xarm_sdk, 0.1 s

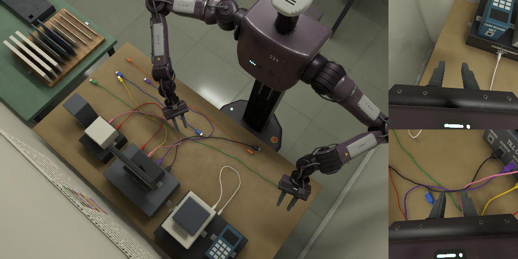R 445 -174 100, 28 59 -76, 90 -43 0, 29. L 470 389 223, 63 16 -76, 25 -97 0, 32. Base. Camera 807 233 1475, -27 -24 -93, -64 77 -1
right.set_servo_cartesian([444.9, -173.5, 99.7, -180.0, -40.6, 64.8])
right.set_gripper_position(224)
left.set_servo_cartesian([469.9, 389.5, 222.9, 180.0, -40.5, 14.5])
left.set_gripper_position(247)
base.move(0.0, 0.0, 0.0)

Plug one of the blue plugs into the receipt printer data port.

right.set_servo_cartesian([413.2, -170.2, 84.5, -179.8, -40.8, 79.2])
left.set_servo_cartesian([470.0, 389.6, 222.9, 179.9, -40.5, 14.5])
base.move(0.2, 0.0, 0.0)
